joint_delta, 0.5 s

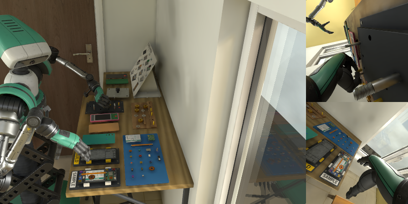R joints -4 46 61 135 72 -109 5, 322 -435 1029, 0 0 -100, 100 0 0, 96, tips 15 -12 123, 21 106 124, 4 106 125, -13 107 122, -28 104 102. L joints 56 87 -71 124 140 -18 -142, 472 196 888, 82 -23 -52, 27 96 0, 0, tips 18 -36 106, 19 -54 108, 6 -44 65, -10 -42 57, -21 -41 52. Torso joints 220. Base. Camera 495 -1339 1761, 13 87 -48, 99 -14 3

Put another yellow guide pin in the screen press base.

L485491497492518508468500t499497498i501504497m500500500r500500500l500500500 B500500500
